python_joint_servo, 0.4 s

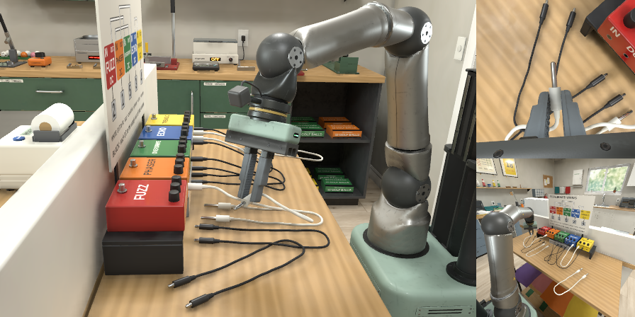R joints -24 9 11 92 5 60 -21, 465 315 113, 21 28 -94, 80 -59 0, 13. Torso joints 334. Camera 536 941 409, -7 -93 -35, -100 7 3
arm.servo_j([-0.426, 0.156, 0.187, 1.609, 0.095, 1.047, -0.361])
arm.gripper.move(0.013)
torso.move(0.334)

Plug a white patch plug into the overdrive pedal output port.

arm.servo_j([-0.375, 0.086, 0.131, 1.691, 0.077, 1.030, -0.258])
arm.gripper.move(0.000)
